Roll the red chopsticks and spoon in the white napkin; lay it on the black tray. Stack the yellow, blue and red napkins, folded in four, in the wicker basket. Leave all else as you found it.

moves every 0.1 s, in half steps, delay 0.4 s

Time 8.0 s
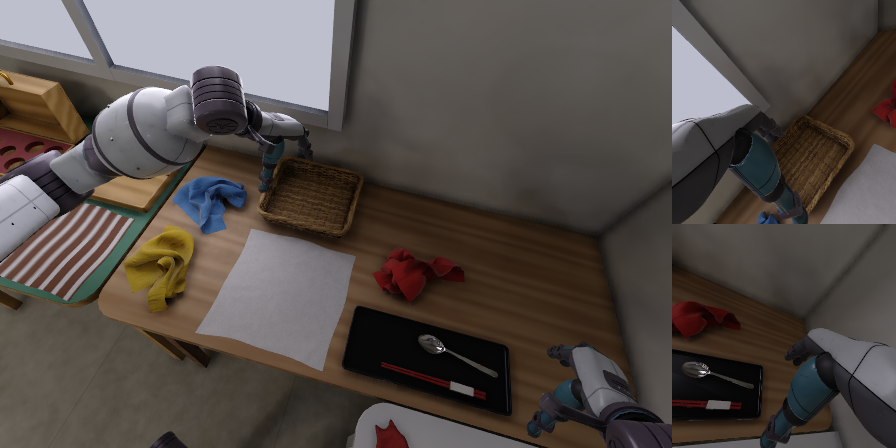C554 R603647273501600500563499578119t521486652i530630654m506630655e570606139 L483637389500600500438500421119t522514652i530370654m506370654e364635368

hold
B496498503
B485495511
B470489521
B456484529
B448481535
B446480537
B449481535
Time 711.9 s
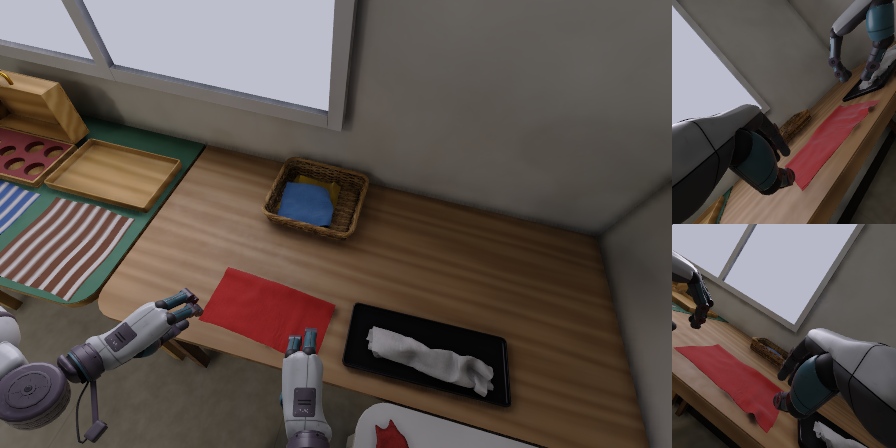C554 R497668292499582558505442581022t521537653i530579654m505579654e574619158 L434675314531581549439557445023t522464653i530420654m506420654e301608316

hold
hold
R510490501498500508500e504482495 L507498507498506504500e500482504
R522482501497502514500 L511494514497512507500
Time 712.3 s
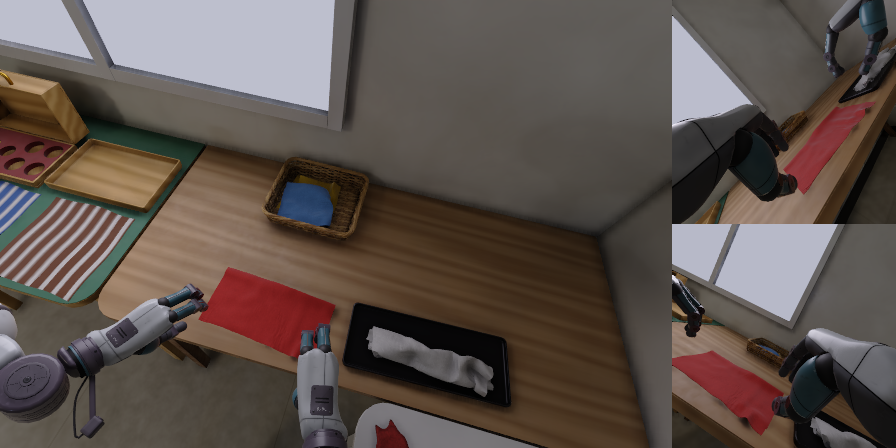C554 R500665292492582556511445583037t521529653i530587654m505587654e575614153 L435674314531582548437555446047t521476653i530408654m506408654e300605315

R530478503494502518500 L514492519498516508500
R527480502495502519500 L513494518496516509500
R527478502495502519500 L515492517495516508500
R527478502495502519500 L517492516495516508500
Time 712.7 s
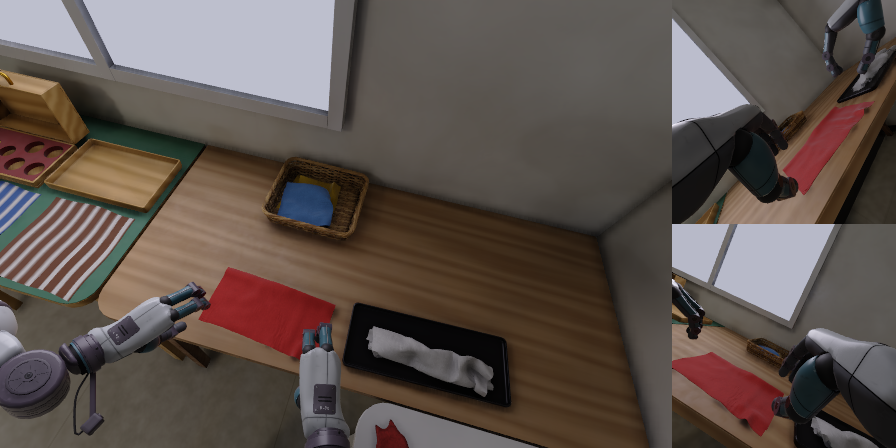C554 R501664292489583556514446583037t521529653i530587654m505587654e575613153 L436674315531583546434554447052t521478653i530406654m506406654e300604316

R528478504496502521500 L517492516495516508500
R528482504495504522500 L517494516495516510500
R529482505494504520500 L520496513495518510500e507466512
R526482505495502519500 L522496512495520510500
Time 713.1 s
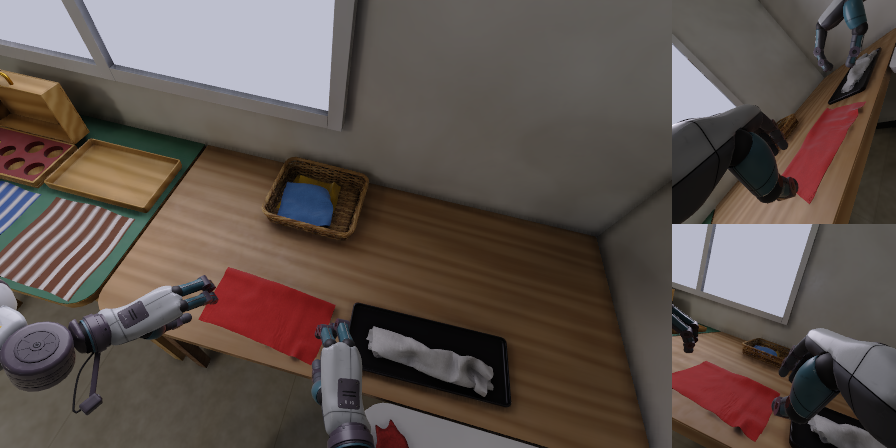C554 R507660292479582553522451585037t521529653i530587654m505587654e576607149 L439672318531586541426548454052t521478653i530406654m506406654e299598316

R528486504495502519500 L522496512493522511500
R528484504495502519500 L522496510494524513500
R526484505495502519500 L525496510494524513500
R528486507495502519500 L529496508494522513500
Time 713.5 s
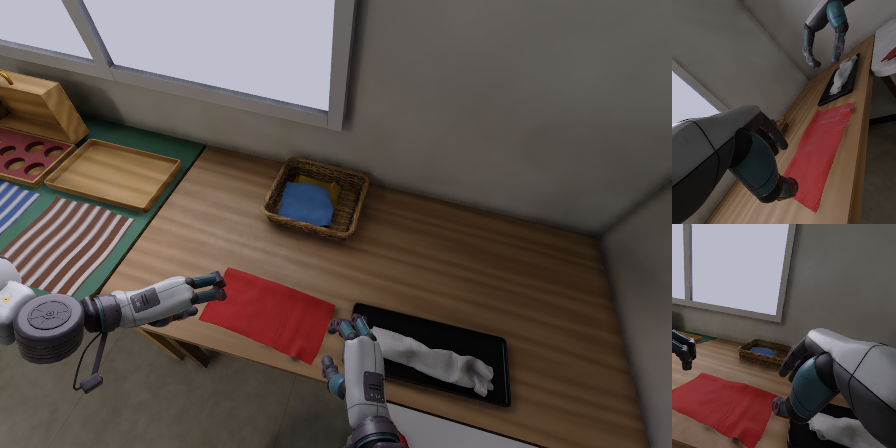C554 R512655293468580550531458586037t521529653i530587654m505587654e576602145 L442671321529589534417541462052t521478653i530406654m506406654e300592317

R526488505495502519500 L530496507494522513500
R529488505495502519500 L530498507492524514500
R526488505495502519500 L530498507492524514500e556442526
R526488505494504520500 L529498505494524513500e560446524
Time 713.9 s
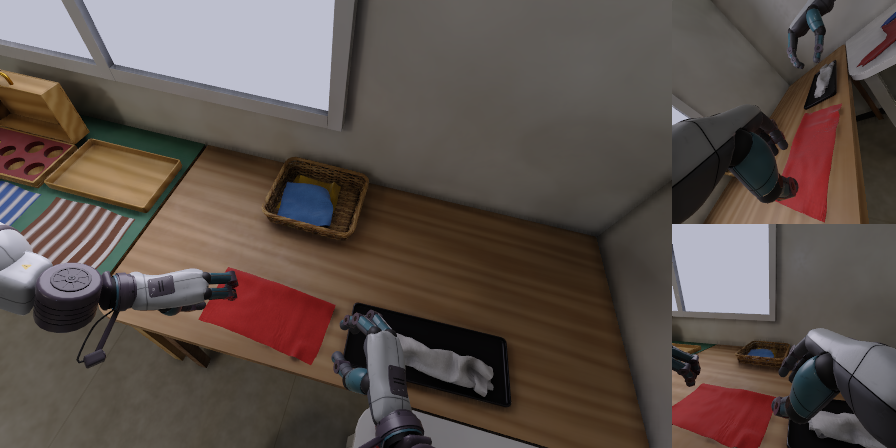C554 R517652294457576548537466586037t521529653i530587654m505587654e576598143 L447671323526593525409532476052t521478653i530406654m506406654e304585321

R525488506495504519500e500490500 L530500503493522511500e566440523
R525488506495502519500e502478503 L531500504493522511500e576430521
R523492507494502518500e504472507 L532504502494522513500e590422520
R524490509496502517500 L532506502494522513500e605410515
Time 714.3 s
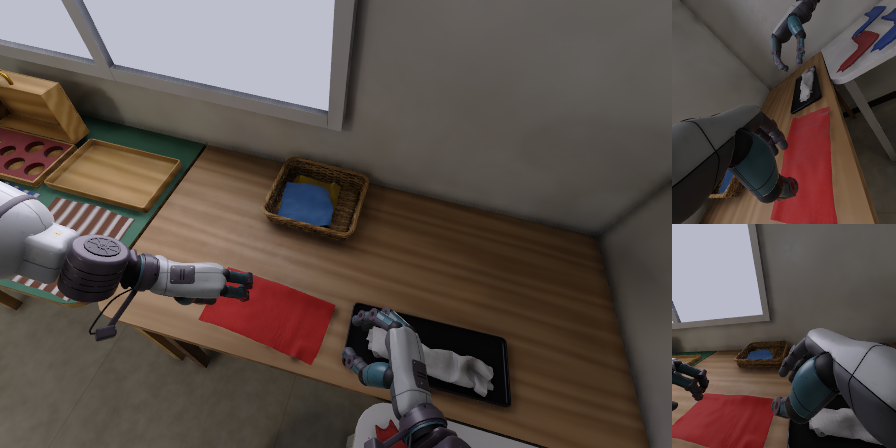C554 R522649295447571547543475587037t521529653i530587654m505587654e576595142 L454670324521596517403522490052t521478653i530406654m506406654e315573326

R518494506497502514500 L529508501495518510500e613410508
R517494504497502511500 L523510500495514510500e600422502
R514492503497500511500 L519508500496512509500e582446499
R511496503498500508500 L513508502497508507500e549478500
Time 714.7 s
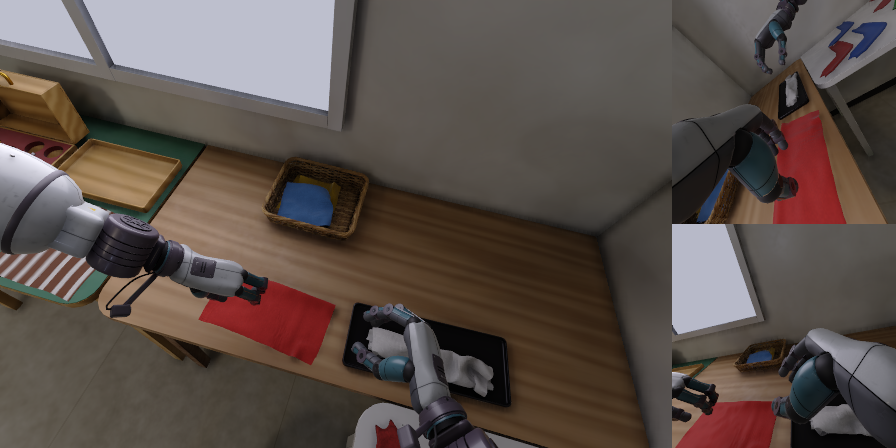C554 R527647296439565545547484587037t521529653i530587654m505587654e577590142 L460671324515598510401514506052t521478653i530406654m506406654e330560331

R507496503499500506500 L513506502498508504500e523500502
R504500502498500504500 L510508496498508504500e502524508
R507496503498502504500 L512504497498508504500
R508498502499502506500 L511504498498506504500
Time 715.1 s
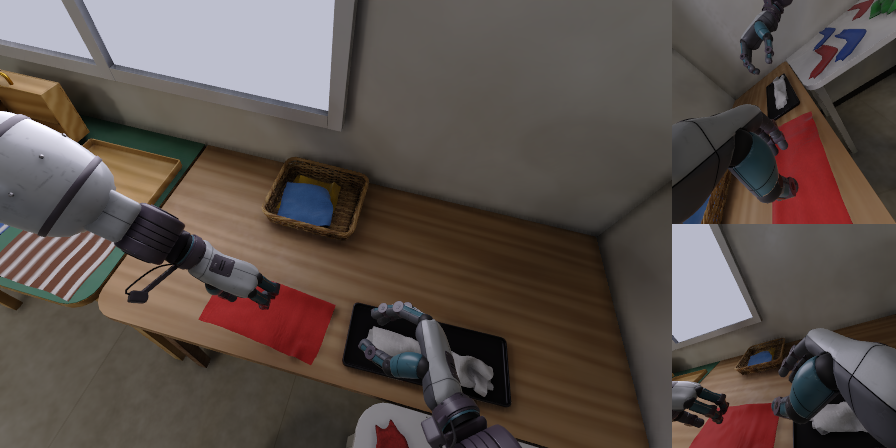C554 R530645297433560545549490587037t521529653i530587654m505587654e577587143 L465673324510599506402509516052t521478653i530406654m506406654e350545332

R511498503498502508500 L513508499498508504500
R515494505499500510500 L524512497497514507500e486578516
R516494507497500511500e500502504 L528518497495516508500e493594519
R516496507496502512500e499504503 L528518499495516508500e509576515
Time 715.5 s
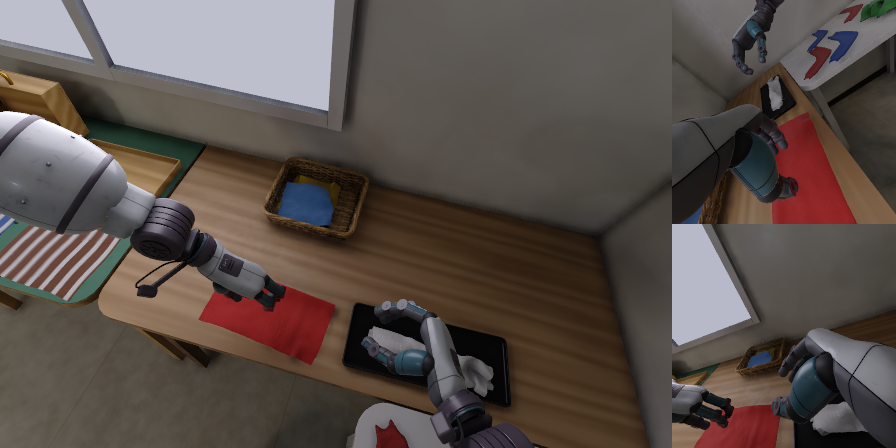C554 R531645298432558544550493586037t521529653i530587654m505587654e578585144 L467674324507600504402506521052t521478653i530406654m506406654e352548333

R511496507497502511500e500508500 L522510501496512505500
hold
L503498498
R499498498
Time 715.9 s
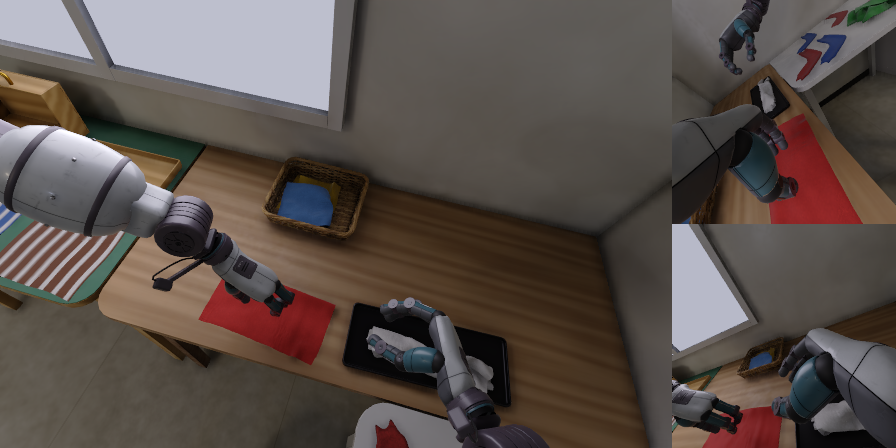C554 R534643299428553544551498586037t521529653i530587654m505587654e578584145 L472677323502600501405502530052t521478653i530406654m506406654e350563336

hold
L500506500
L498514501
L498520501
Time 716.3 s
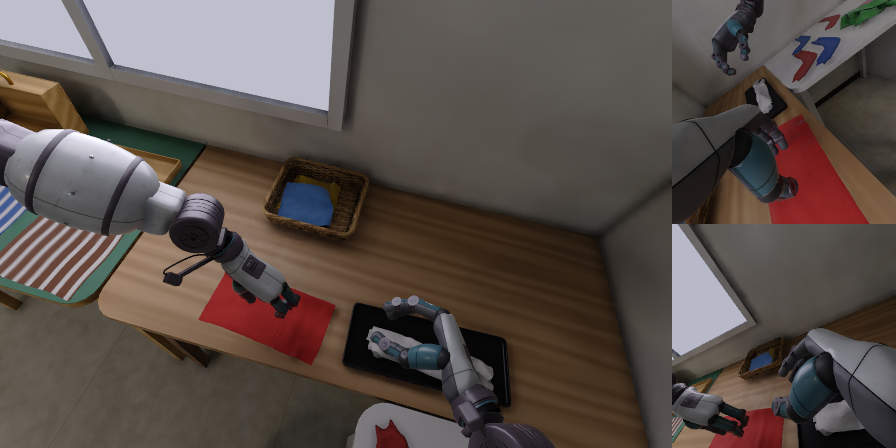C554 R535643299426551544551500586037t521529653i530587654m505587654e578586145 L474677323500600500406500534052t521478653i530406654m506406654e352569337

L498522504
L498524504
L498526504
L498524501
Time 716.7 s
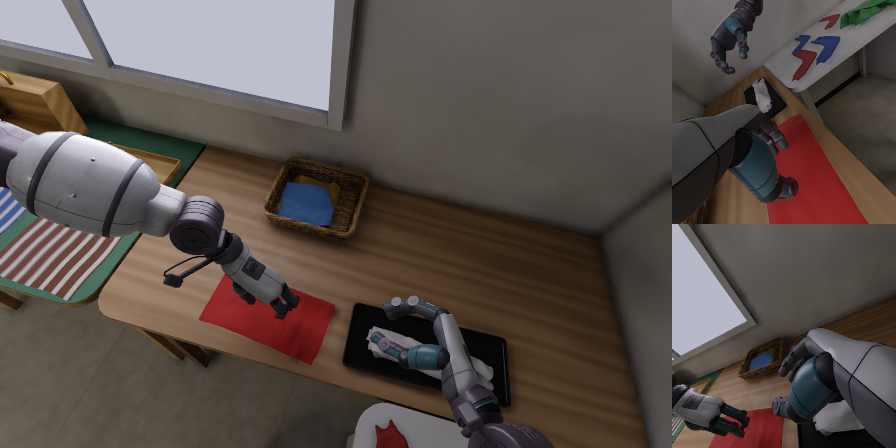C554 R535643299426551544551500586037t521529653i530587654m505587654e578586145 L474679323501600500406501534052t521478653i530406654m506406654e352569337

L498520501
L498514501
L500506500500498500500
hold
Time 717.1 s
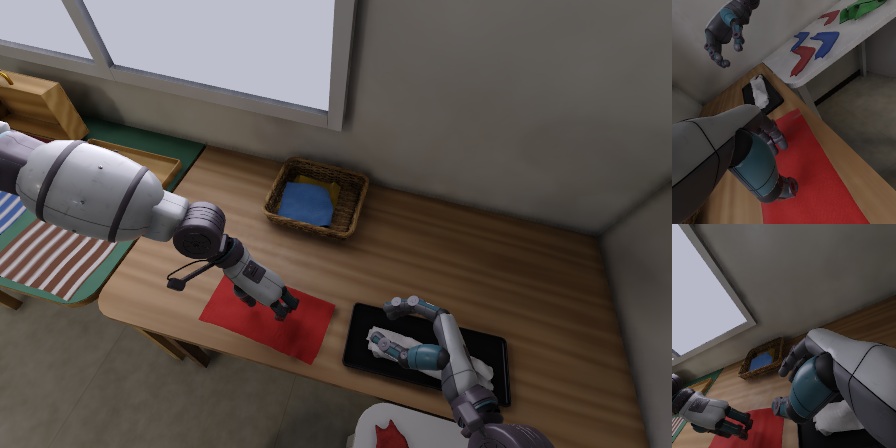C554 R535643299426551544551500586037t521529653i530587654m505587654e578586145 L473684324500600500406501533052t521478653i530406654m506406654e352573338

hold
hold
L500502500
L500506500
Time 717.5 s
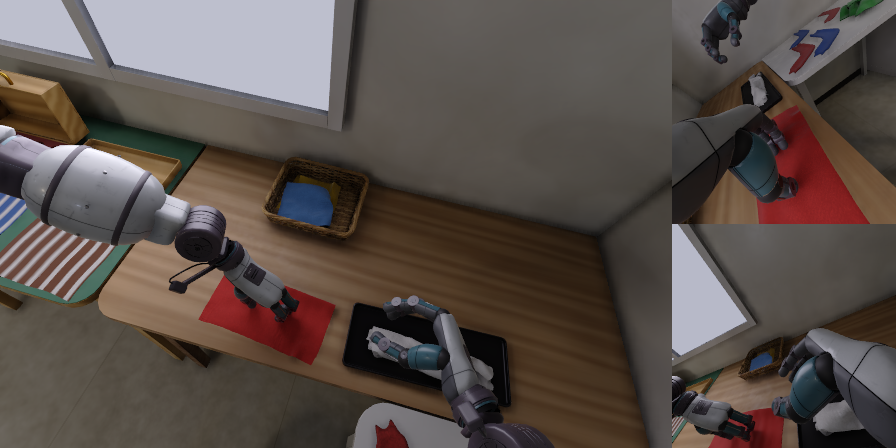C554 R535643299426551544551500586037t521529653i530587654m505587654e578586145 L473687324500600500406501533052t521478653i530406654m506406654e353575338

L500508500
L500506500
L501506502
L500506500
L500508500
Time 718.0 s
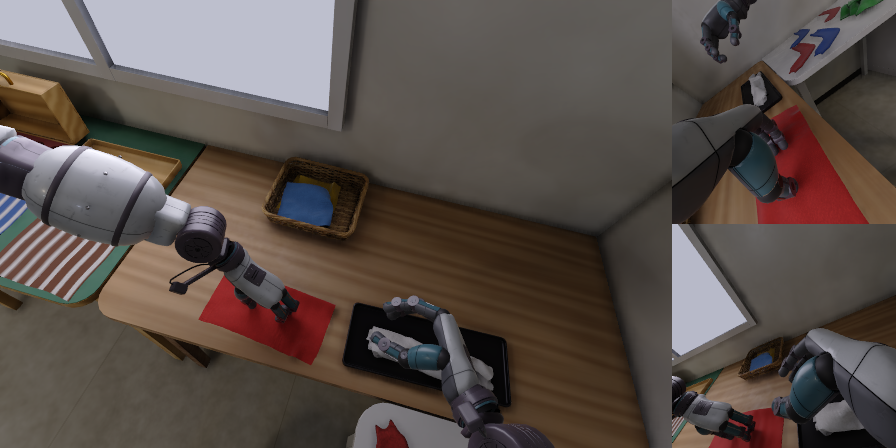C554 R535643299426551544551500586037t521529653i530587654m505587654e578586145 L473688324500600500406501533052t521478653i530406654m506406654e353575338

hold
hold
Lm500499501
hold
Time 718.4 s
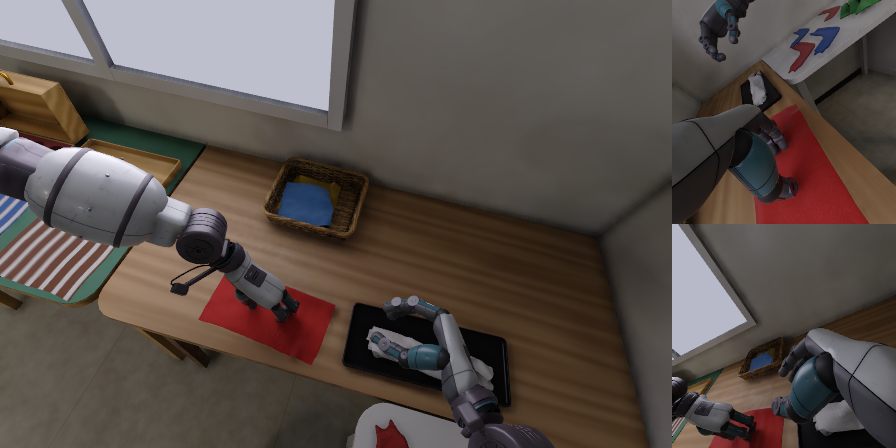C554 R535643299426551544551500586037t521529653i530587654m505587654e578586145 L473688324501600500406501533052t521478653i530406654m506406654e353576338

hold
Lt500497500i500502501m500501501
L498506501t500494500i500504500m500505500
Li500505500
Lt500495500i500506500m500505500
Lt500495500i500505500m500505500
Li500505500m500505500
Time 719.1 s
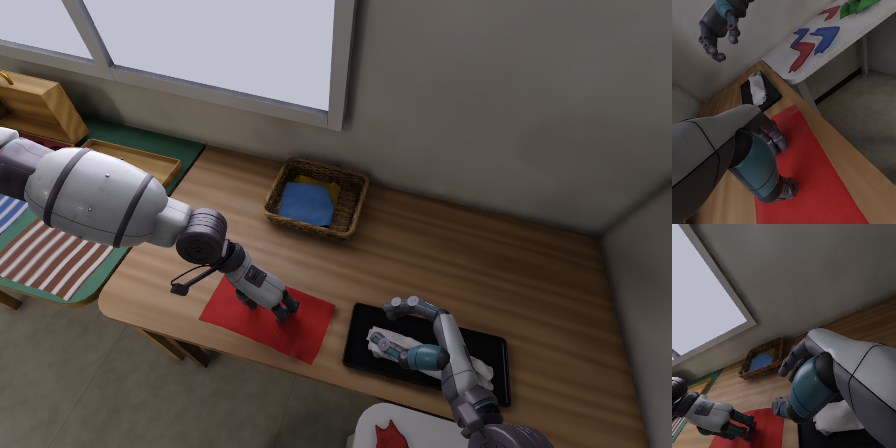C554 R535643299426551544551500586037t521529653i530587654m505587654e578586145 L473688324501600500406501533051t522478653i530406655m506407655e353576338

L498508501t500495500i500506500m500505500
Lt500495500i500506500m500505500
Lt500494500i500506500m500505500
Lt500494500i500506500m500505500
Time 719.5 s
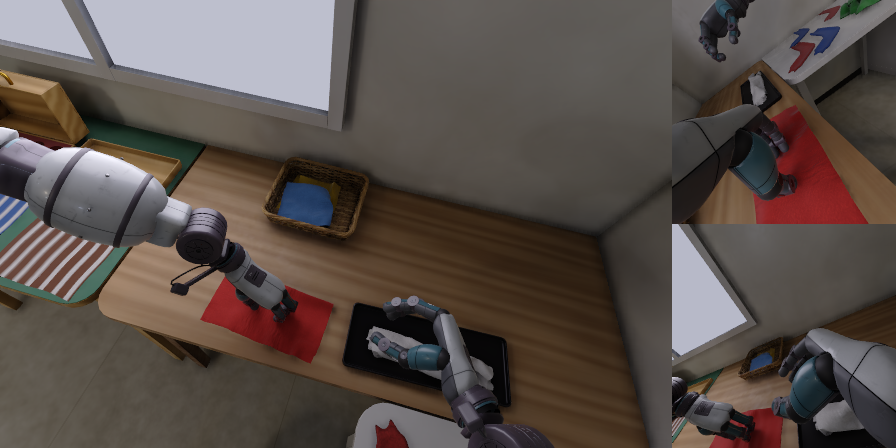C554 R535643299426551544551500586037t521529653i530587654m505587654e578586145 L473688324501600500406501533040t521473654i530412655m506413654e353576338

L498506501t500493500i500506500m500505500
Lt500493499i500506499m500505500
L500508500t500493499i500507499m500505500
Lt500493499i500506500m500505500
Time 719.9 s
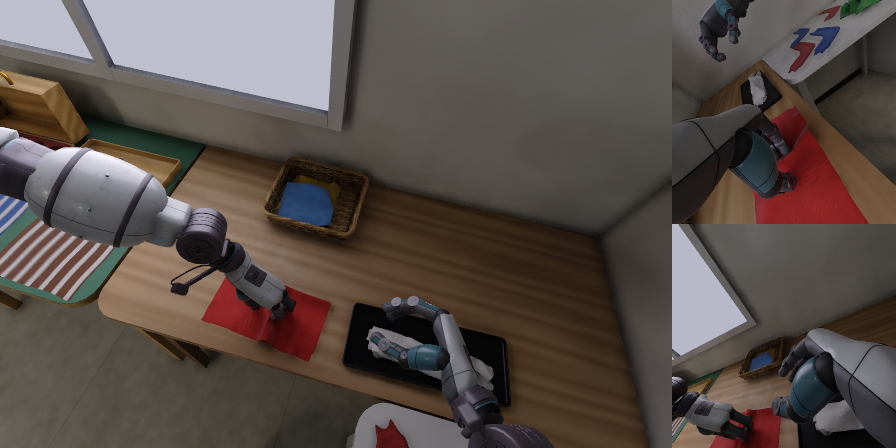C554 R535643299426551544551500586037t521529653i530587654m505587654e578586145 L473688324500600500406500533031t521470654i530419655m506419654e353576338

L500506500m500505500
Lt500494500i500505500m500505500
Lt500495500i500506500m500505500
Lt500495500i500506500m500505500
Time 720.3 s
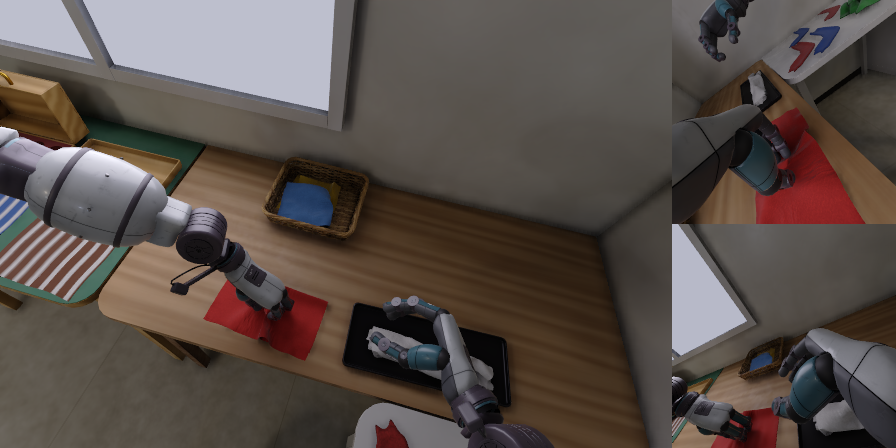C554 R535643299426551544551500586037t521529653i530587654m505587654e578586145 L473688324500600500406500533018t521465653i530426654m506426654e353576338

L498508501t500494500i500506500m500505500
Lt500494500i500507500m500506500
Lt500493499i500506499m500506499
Lt500491499
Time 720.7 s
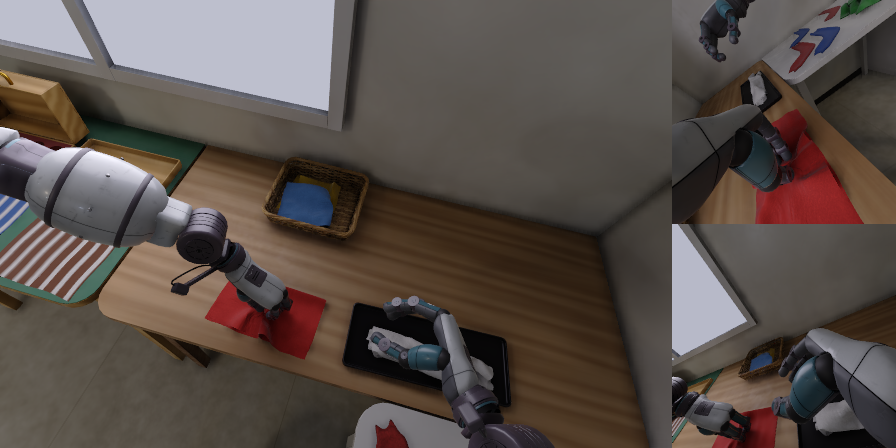C554 R535643299426551544551500586037t521529653i530587654m505587654e578586145 L473688324501600500406501533007t521459654i530432655m506431655e353576338

Lt500491497i500505498m500503498
L497508499t501485496i500509497m501504498
Lt501480493i499512495m501506497
L498506501t501480494
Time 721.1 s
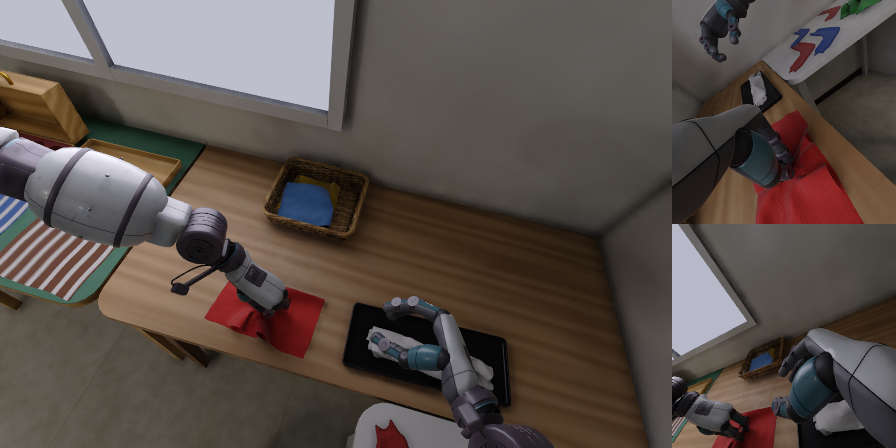C554 R535643299426551544551500586037t521529653i530587654m505587654e578586145 L473688324501600500406501533001t522458655i530437655m506436655e353576338

Lm500505498
L497508499
L497508499
hold
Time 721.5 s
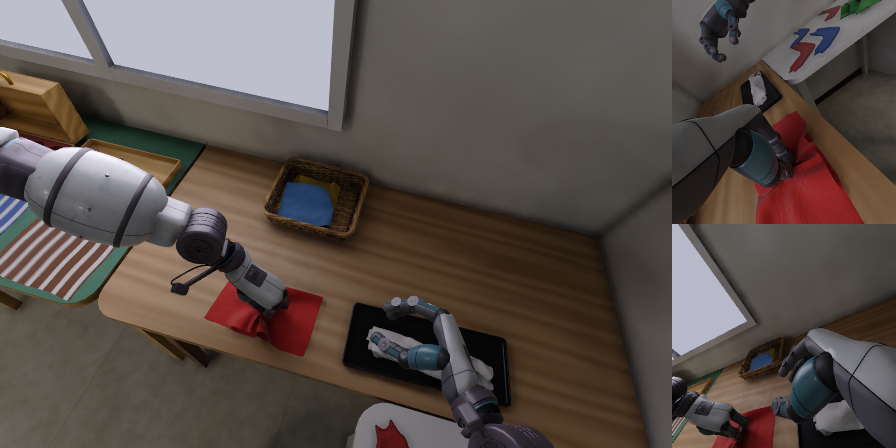C554 R535643299426551544551500586037t521529653i530587654m505587654e578586145 L473688324501600500406501533000t521456654i530437655m506438654e353576338

Li500513495
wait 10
L497506499
hold
L497508499
hold
hold
hold
hold
L500496500
L498492501
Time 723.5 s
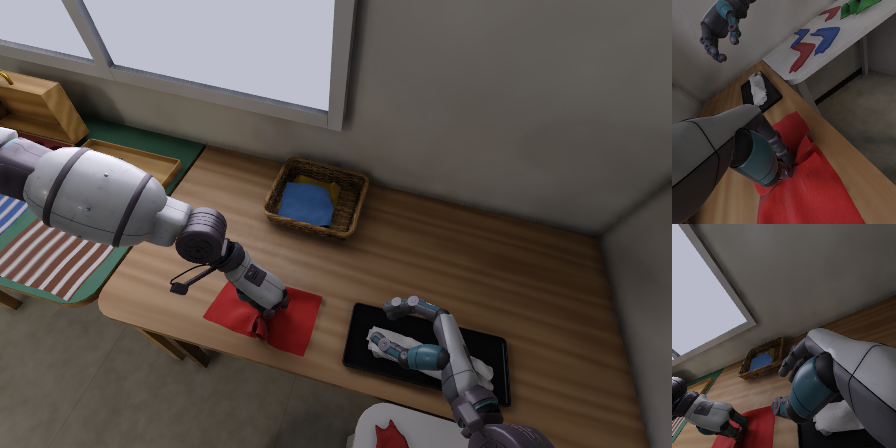C554 R535643299426551544551500586037t521529653i530587654m505587654e578586145 L473688324501600500406501533000t521455654i530437655m506438654e353576338

L498486501
L500482500
L502476499
L499474498
L500474500
L500474500500502500500e499484498
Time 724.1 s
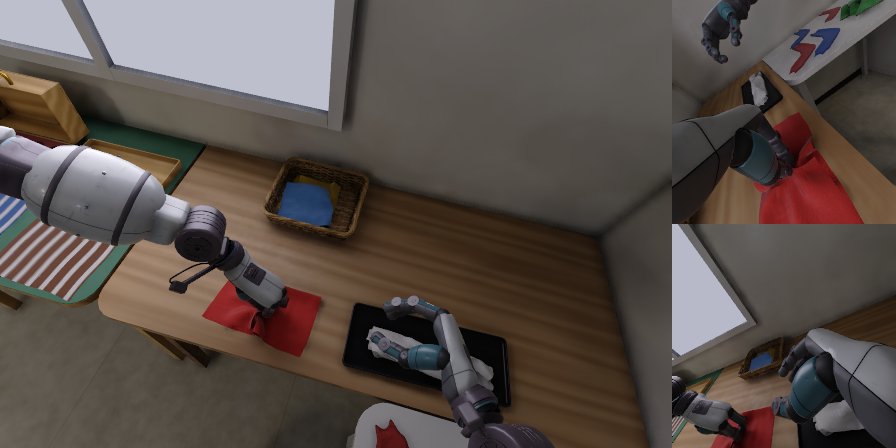C554 R535643299426551544551500586037t521529653i530587654m505587654e578586145 L473686324500600500406500533000t521453654i530437655m506440654e352575338

L501476502
L499476503
L498480501498500501500
L498482501
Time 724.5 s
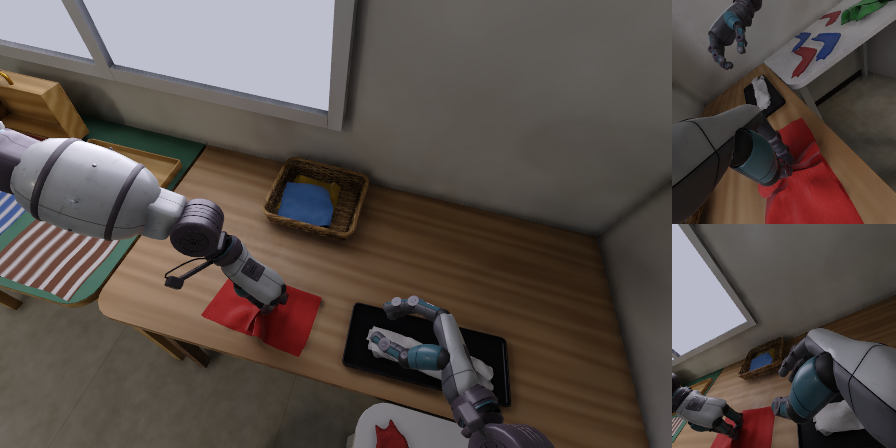C554 R535643299426551544551500586037t521529653i530587654m505587654e578586145 L473681324501600500406501533000t521453654i530438655m506440654e350573337

L500490500
hold
hold
hold
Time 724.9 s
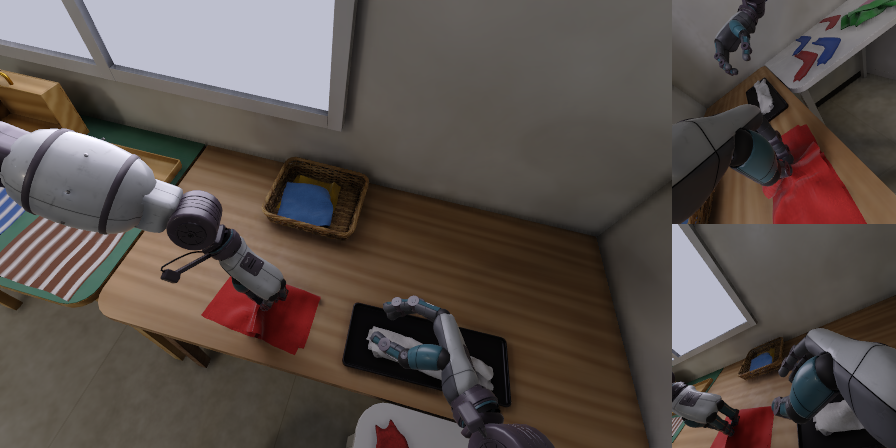C554 R535643299426551544551500586037t521529653i530587654m505587654e578586145 L473676325500600500406501534000t521453654i530438655m506440654e349570337

L500502500t502485495i499511496
L500504500t502490497i499505498m500498500
L500506500t501501498i499490501m500489500
L500506500t501509499i499485500m500485500
L500506500t501511500i500482501m500485501
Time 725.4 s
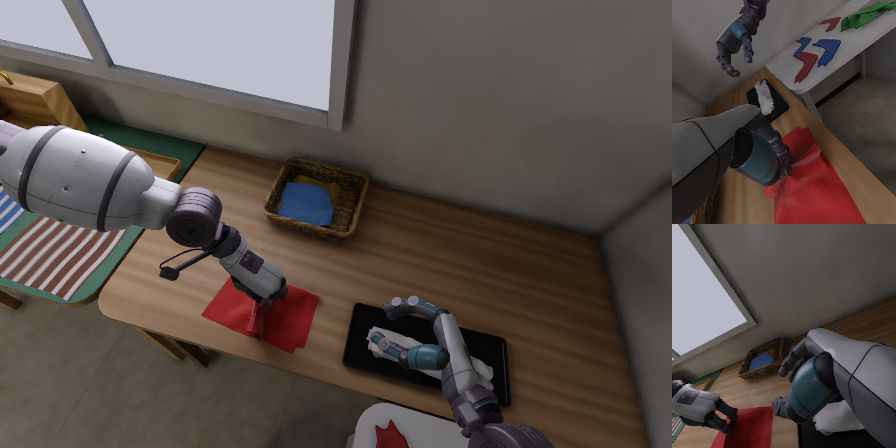C554 R535643299426551544551500586037t521529653i530587654m505587654e578585145 L473675325500600499406500534000t521453654i530438655m506440654e349570337

L500506500t500509501
L500506500i500495499
L500506500503500501500
hold
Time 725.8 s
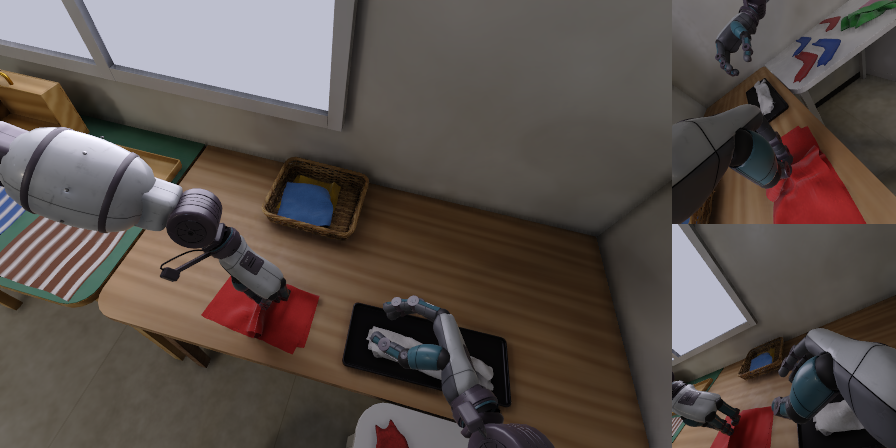C554 R535643299426551544551500586037t521529653i530587654m505587654e578585145 L473676325500600499406500534001t521453652i529433656m506431654e349571337

hold
hold
R490504504498498492500t500505500i500497500m500497500 L497492499t500496500i500503500m500504500
R481506507496494486500t500509500i500494500m500493500 L497486499t500495500i500505500m500505500
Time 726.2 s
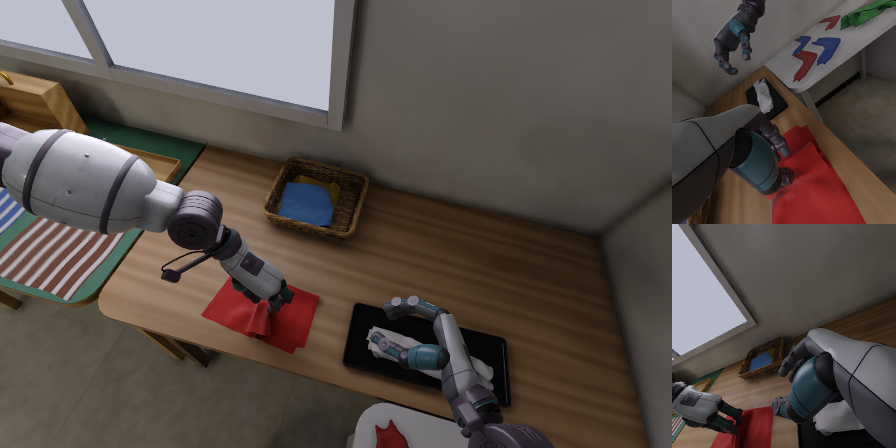C554 R535643299426551544551500586037t521529653i530587654m505587654e578585145 L473677325500600500406500534020t521462653i530422655m506422655e350571337

R476506510494494483500t500512500i500491500m500490500 L498482501499498498500t500495500m500505500e496486498
R476510507493494481500t500511500i500489500m500489500e503486528 L498484501t500499500i500501500m500501500
R477508509493494481500t500504500i500495500m500495500 L498482501t500496499i500503499m500502499
R476516507493492481500t500504500i500495500m500495500 L494486499t500499500i500501500m500501500
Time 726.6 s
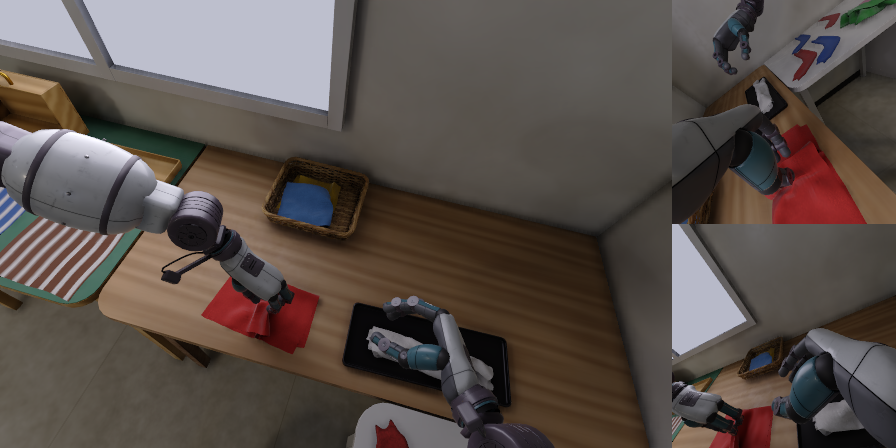C554 R534644299427553543551500586036t521530653i530586654m505586654e578584146 L473677324500600500406500534019t521462653i529423654m506422655e350570337

R472508512493492481500t500502499i500499500m500499500 L498482501t500499500m500501500
R470514509493492481500t501506498i500496499m501498499 L496490500t501495498i500503499m500502499
R470514512494492478500t500501500i500498500m500499500 L494492501t500500501i501500500m500501500
R470514512494492478500t500503499i500497499m500498499 L494494501t500498500i500501500m500501500
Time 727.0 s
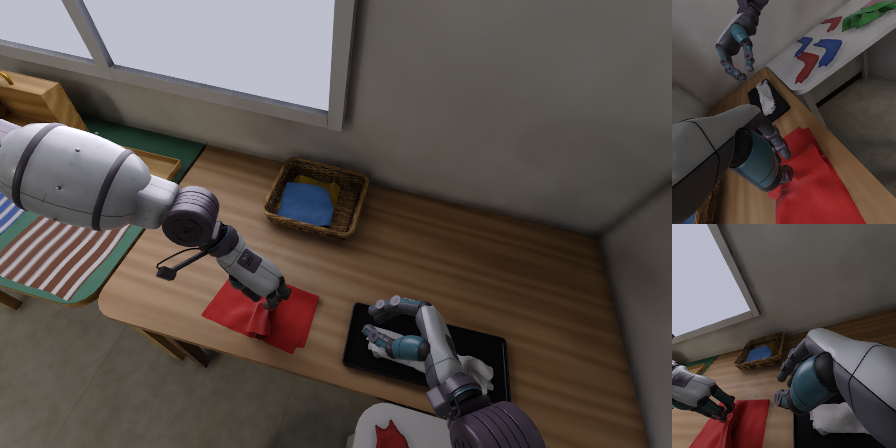C554 R530646301433564537547498588012t521542653i530575655m505575654e579581151 L472673324500600500406501533010t521457653i529427654m506427655e348568337

R468516513494492478500t501507498i500495498m500497499 L491496501t500495498i500503499m500502499
R465518512493492476500t500499500i499500500m500501500 L487500501t500501500i500499500m500499500
R463520513490492476500t500502500i500498500m500499500 L482500502
R462520514490490476500t500505499i500496500m500498500 L478500502e481498495
